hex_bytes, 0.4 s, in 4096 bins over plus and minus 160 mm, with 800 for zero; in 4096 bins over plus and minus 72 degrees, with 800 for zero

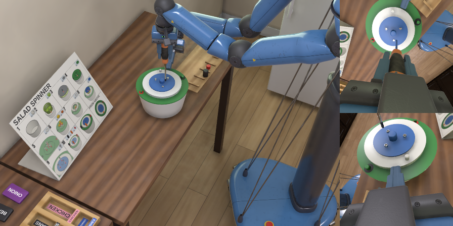R -1 1326 1478, -21 57 -80, -97 0 25, 0. L -16 1162 1364, 0 100 1, 100 0 -8, 30. Base. Camera 1458, 0 74 67, 100 0 0

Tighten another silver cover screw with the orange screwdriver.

800800800800800800FF584C8337F58037FF292FF0800800800
